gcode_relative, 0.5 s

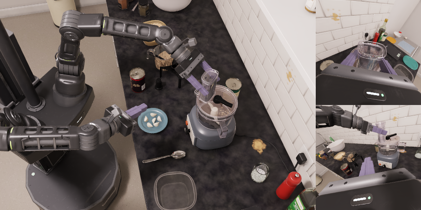R 536 99 310, 15 92 -37, 98 -18 -3, 0. L 696 326 311, 85 -4 -52, -6 -100 -1, 73. Camera 978 -461 1325, -32 48 -81, 84 54 -1

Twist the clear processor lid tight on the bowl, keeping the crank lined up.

T1 G91 G1 X-1.3 Y-0.1 Z0.6 A0.0 B0.1 C0.0 S40.0
T2 G91 G1 X-79.4 Y4.8 Z29.7 A0.0 B0.0 C0.3 S101.8
